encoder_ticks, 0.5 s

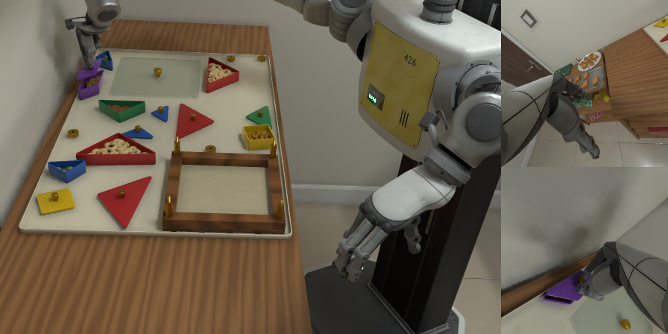R joints 74 78 -76 65 -118 84 -90, 652 -636 89, 0 -2 -100, 9 -100 2, 1, tips 17 39 134, 17 63 135, 7 49 67, -11 47 60. L joints 50 121 -44 141 84 -49 53, 472 422 234, 0 0 -100, -100 0 0, 104, tips 9 10 133, 25 -112 135, 6 -113 135, -11 -113 131. Torso joints 627. Base. Camera 943 894 810, -39 -72 -57, -90 43 6
2889,2938,1178,2784,710,3006,1028,1,17,39,134,17,63,135,7,49,67,-11,47,60,2613,3426,1548,3652,3006,1487,2650,104,9,10,133,25,-112,135,6,-113,135,-11,-113,131,627,0,0,2048

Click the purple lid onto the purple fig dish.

2880,2935,1176,2786,705,2996,1037,0,17,52,130,19,50,130,7,49,68,-11,46,60,2613,3426,1548,3652,3006,1486,2650,104,9,10,133,25,-112,135,6,-113,135,-11,-113,131,627,0,0,2048
